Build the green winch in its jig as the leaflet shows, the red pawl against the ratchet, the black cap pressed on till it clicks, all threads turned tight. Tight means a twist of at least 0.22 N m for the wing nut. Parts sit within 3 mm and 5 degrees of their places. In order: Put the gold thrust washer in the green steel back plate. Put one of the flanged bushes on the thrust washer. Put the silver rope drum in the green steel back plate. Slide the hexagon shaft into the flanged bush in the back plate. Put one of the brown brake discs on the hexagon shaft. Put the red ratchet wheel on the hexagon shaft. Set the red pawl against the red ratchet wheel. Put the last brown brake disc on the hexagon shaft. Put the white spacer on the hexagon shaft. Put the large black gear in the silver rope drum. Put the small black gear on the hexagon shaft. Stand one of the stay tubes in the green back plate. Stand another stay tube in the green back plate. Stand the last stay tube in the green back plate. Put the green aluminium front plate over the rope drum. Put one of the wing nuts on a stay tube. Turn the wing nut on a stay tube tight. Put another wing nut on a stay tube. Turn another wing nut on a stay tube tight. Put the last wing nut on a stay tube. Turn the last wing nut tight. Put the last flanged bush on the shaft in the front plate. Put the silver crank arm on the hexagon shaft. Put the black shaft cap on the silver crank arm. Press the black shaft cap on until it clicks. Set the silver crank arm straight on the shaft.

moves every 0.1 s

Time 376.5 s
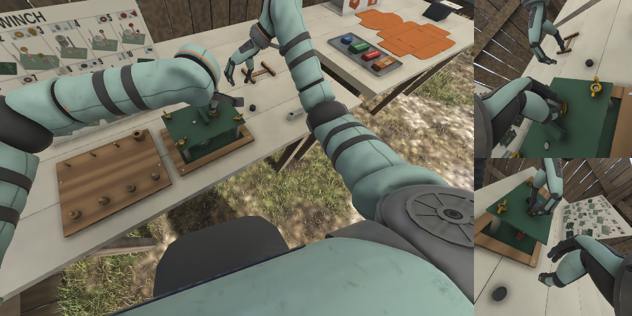C563 R507586366500600500402500480031t513518604i520561605m506561605e562575319 L488587334501600501503501400004t513468603i520451604m504452604e418551287

R508498500500505500500t500504500i500498500m500498500 L500496499i500499500m500500499
R516497498500508500500t500498500 L500494499t500501500i500498500m500498500
R524497496500513501500e519511492 L500491497t500501500i500498500m500497500
R530498495500516501500e523513489 L500489497t500502500i500497500m500497500
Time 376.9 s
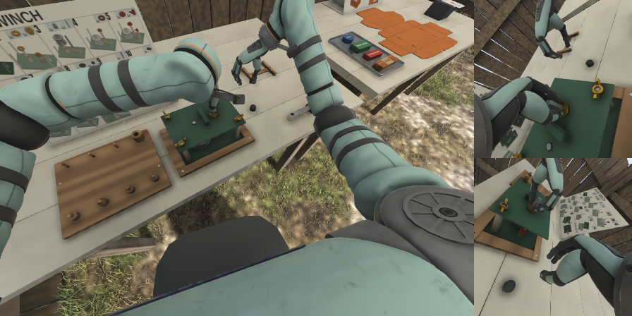C563 R514585365500600500400500493026t513521604i520559605m506559605e569578315 L488585333500600500503500400009t513471603i520449605m504450604e418549286

R533499495500518500500e527511488 L500483498t500510500i500490500m500490500
R534499497500519499500e528509488 L499474499t500514501i500487501m500486501
R534499497500519500500e526508487 L498472499500501500500t500512501m501488501
R534499497500518500500e525507486 L496476499500502500500t500508501
